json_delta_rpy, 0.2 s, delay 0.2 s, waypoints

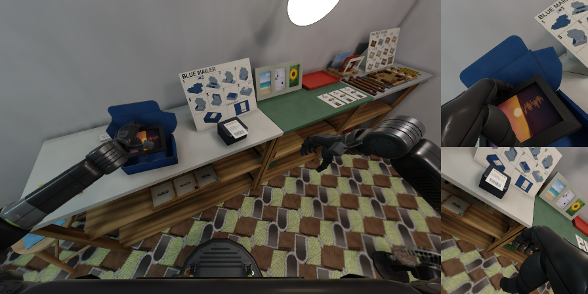R 381 -320 972, -7 -2 -100, 96 26 -7, 60, tips 15 9 125, 21 84 125, 4 84 125, -13 85 121, -28 87 109. L 504 322 944, 45 3 -89, -86 -25 -45, 96, tips 16 21 119, 21 -111 122, 4 -110 123, -12 -110 120, -28 -103 103. Base. Head 0 48. Camera 84 0 1394, 65 0 -76, 0 -100 0

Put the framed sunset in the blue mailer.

{"right": {"position": {"x": 0.5, "y": -0.7, "z": -0.4}, "rotation": {"roll": -0.5, "pitch": 0.0, "yaw": -0.5}, "grip": 0.62, "thumb": {"thumb_x": 0.1, "thumb_y": 0.5, "thumb_z": 0.0}, "index": {"index_x": 0.0, "index_y": 0.2, "index_z": 0.0}, "middle": {"middle_x": 0.0, "middle_y": 0.2, "middle_z": 0.0}, "ring": {"ring_x": 0.0, "ring_y": 0.2, "ring_z": 0.0}, "little": {"little_x": 0.2, "little_y": -0.9, "little_z": 0.1}}, "left": {"position": {"x": 10.0, "y": 0.0, "z": -50.0}, "rotation": {"roll": 0.1, "pitch": 0.1, "yaw": -0.4}, "thumb": {"thumb_x": -2.1, "thumb_y": -8.2, "thumb_z": 2.2}, "index": {"index_x": 0.0, "index_y": 11.4, "index_z": 3.8}, "middle": {"middle_x": 0.0, "middle_y": 6.4, "middle_z": 0.7}, "ring": {"ring_x": 0.2, "ring_y": 4.9, "ring_z": 1.5}, "little": {"little_x": 0.1, "little_y": -2.1, "little_z": -1.0}}, "base": {"forward": 0.1, "left": 0.0, "turn_left": 0.0}, "head": {"pan": 0.8, "tilt": 0.2}}
